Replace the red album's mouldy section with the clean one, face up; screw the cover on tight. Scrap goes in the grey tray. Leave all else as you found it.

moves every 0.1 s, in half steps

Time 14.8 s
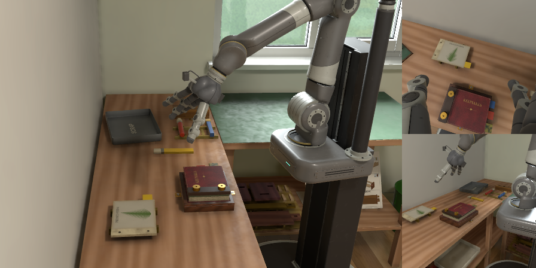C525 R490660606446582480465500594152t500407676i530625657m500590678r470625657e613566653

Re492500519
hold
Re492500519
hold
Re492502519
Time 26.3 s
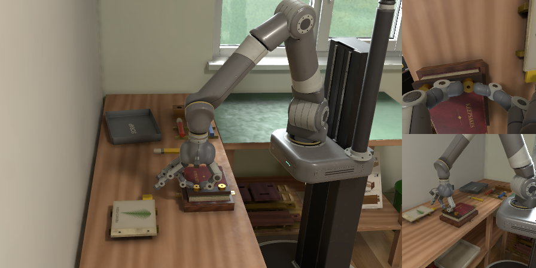C525 R503710593500600500400500498016t500479658i530625657m500518660r470626656e572574618

R501500502500402500500
R501500502500402500500
R501500502500402500500
R501500502500402500500e493498511
R501500502500402500500
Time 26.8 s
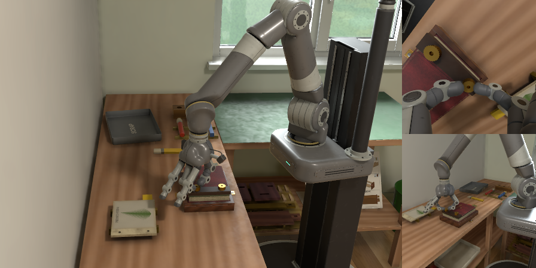C525 R503710593499600500444500417016t500479658i530625657m500518660r470626656e570573623

R501500502500402500500
R501500502502402499500
R498500501502400499500
R498500501500402500500
R498500501500402500500
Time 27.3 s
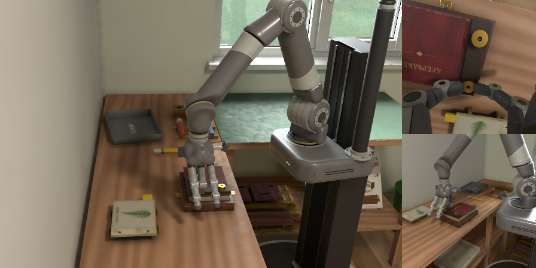C525 R503710593500600500536500407016t500479658i530625657m500518660r470626656e567573627

R498500501500402500500
R498500501500402500500
R498500501500402500500
R500500500502400499500e495502508
R499500498502408499500
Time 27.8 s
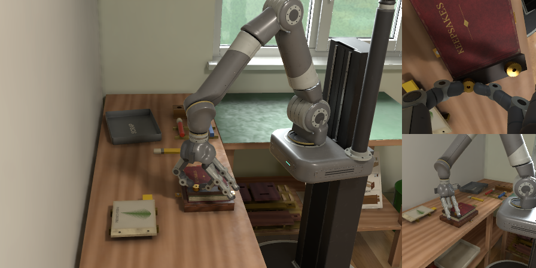C525 R503710593500600500597500476016t500479658i530625657m500518660r470626656e565573631

R499500498500444500500
hold
R499500498500498500500
hold
hold
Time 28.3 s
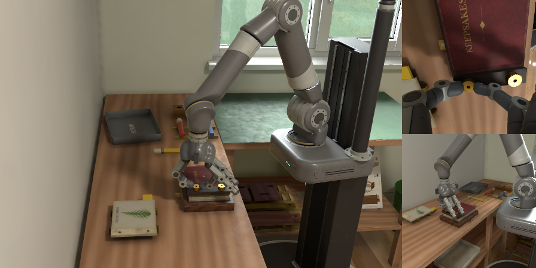C525 R503710593500600500600500492016t500479658i530625657m500518660r470626656e564573632

R499500498500504500500t500513493m500477487
R499500498500506500500t500505498m500491497
R499500498500508500500t500499500m500501500
R499500498500510500500t500498500m500502500
R499502498500516500500t500496500m500503500
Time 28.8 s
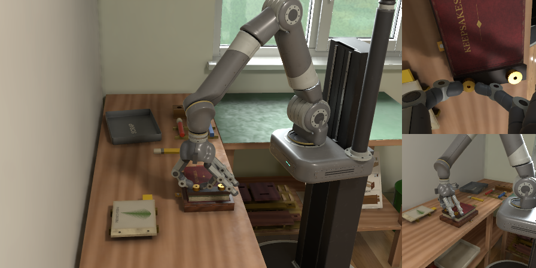C525 R503709593500600500599500485020t500477658i530625657m500520660r470626656e565573632

R500502500500528500500t500495500m500503500
R500500500500560500500t500492500m500508500r500499501
R501500502500590500500t500495500m500507499
R500500500500602500500m500504499
R500500500500602500500m500501500
